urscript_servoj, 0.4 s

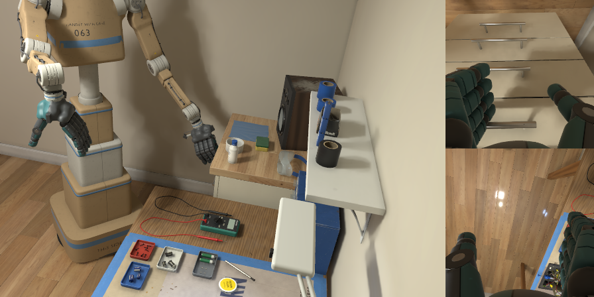R joints 65 25 35 21 -102 -60, 702 -342 1130, -1 0 -100, 54 84 0, 156, tips 0 -96 181, 43 93 184, 14 93 184, -14 93 184, -43 93 184. L joints 6 19 56 -7 -39 -37, 463 520 721, 37 38 -85, -71 71 1, 101, tips 0 65 181, 43 -61 183, 14 -61 183, -14 -61 183, -43 -61 183. Torso joints 709. Camera 2114 -657 1973, -69 51 -52, 55 83 9
servoj([1.1341, 0.4276, 0.6178, 0.3623, -1.7764, -1.0445]) # right
rq_move(0) # right
set_thumb([0.000, -0.096, 0.181]) # right
set_index([0.043, 0.093, 0.184]) # right
set_middle([0.014, 0.093, 0.184]) # right
set_ring([-0.014, 0.093, 0.184]) # right
set_little([-0.043, 0.093, 0.184]) # right
servoj([0.0978, 0.3367, 0.9720, -0.1222, -0.6873, -0.6451]) # left
rq_move(91) # left
set_thumb([0.000, 0.065, 0.181]) # left
set_index([0.043, -0.061, 0.183]) # left
set_middle([0.014, -0.061, 0.183]) # left
set_ring([-0.014, -0.061, 0.183]) # left
set_little([-0.043, -0.061, 0.183]) # left
set_torso([0.709])

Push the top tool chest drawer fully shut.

servoj([1.1288, 0.4285, 0.6280, 0.3641, -1.7812, -1.0427]) # right
servoj([0.0527, 0.3177, 1.0508, -0.1439, -0.7285, -0.6275]) # left
